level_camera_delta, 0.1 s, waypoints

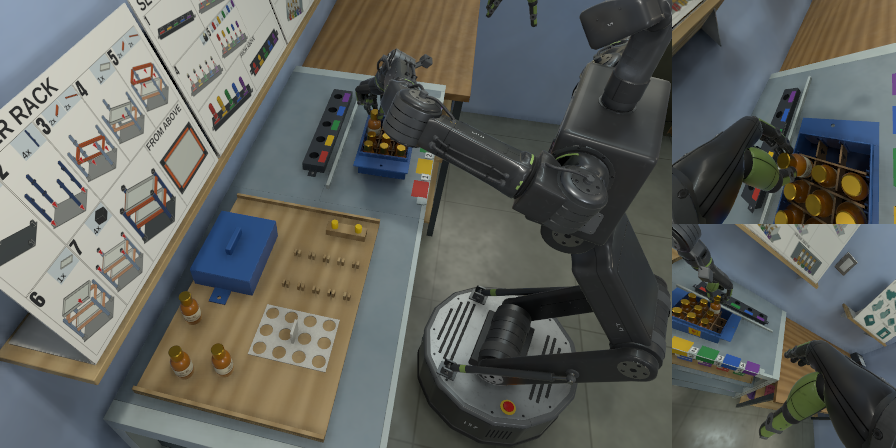R 462 611 1262, 0 100 0, -88 0 48, 96, tips 15 -12 123, 21 106 124, 4 106 125, -13 107 122, -28 104 102. L 111 823 1140, 3 100 -1, 52 -2 -85, 18, tips 15 -29 125, 24 -61 125, 6 -64 126, -10 -41 60, -22 -40 54. Base. Camera 1778, 0 75 66, 100 0 0

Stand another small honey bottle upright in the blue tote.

R500500500500500500500 L501534501502500499485t501498499i500501499m500503499r500500502l501500502 B500500500
